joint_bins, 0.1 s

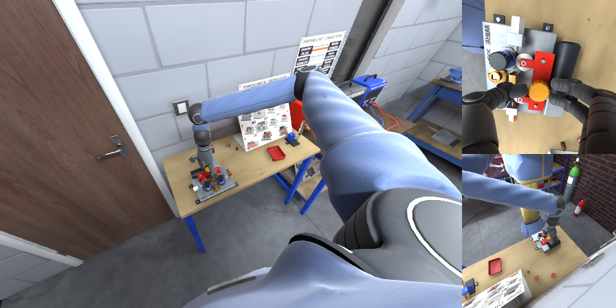R joints 86 38 -105 106 -75 -8 150, 704 -182 79, 0 -1 -100, 99 13 0, 36, tips 0 -30 158, 15 29 160, -15 29 160. Torso joints 818. Base. Camera 130 -43 814, 62 -30 -72, -44 -90 0

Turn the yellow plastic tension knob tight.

130 127 124 128 131 129 94 61 128 128 128 128 128 128 128 128 128 128 128 128 128
